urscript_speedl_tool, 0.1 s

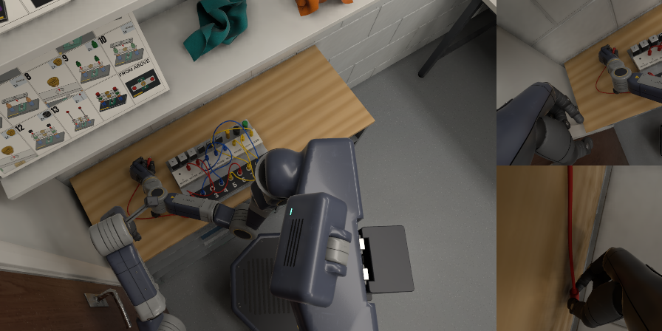R -365 1429 496, 15 59 79, -98 1 19, 2, tips 15 35 124, 16 59 125, 7 45 63, -10 43 56, -22 42 51. L -289 1042 174, 20 95 -22, 64 -30 -71, 12, tips 15 -28 124, 15 -66 125, 6 -43 74, -10 -40 66, -21 -39 60. Base. Camera 1444, 1 95 32, 100 -1 0

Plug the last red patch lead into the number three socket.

speedl(in_tool([-0.004, -0.001, -0.008, 0.00, 0.00, 0.00]), a=5) # right
rq_move(255) # right
set_thumb([0.002, 0.021, 0.001]) # right
set_index([0.009, -0.017, 0.002]) # right
set_middle([0.000, 0.000, 0.000]) # right
set_ring([0.000, 0.000, 0.000]) # right
set_little([0.000, 0.000, 0.000]) # right
speedl(in_tool([0.000, 0.000, 0.000, 0.00, 0.00, 0.00]), a=5) # left
rq_move(225) # left
set_thumb([0.000, 0.000, 0.000]) # left
set_index([0.000, 0.000, 0.000]) # left
set_middle([0.000, 0.000, 0.000]) # left
set_ring([0.000, 0.000, 0.000]) # left
set_little([0.000, 0.000, 0.000]) # left
set_base([0.000, 0.000, 0.00])
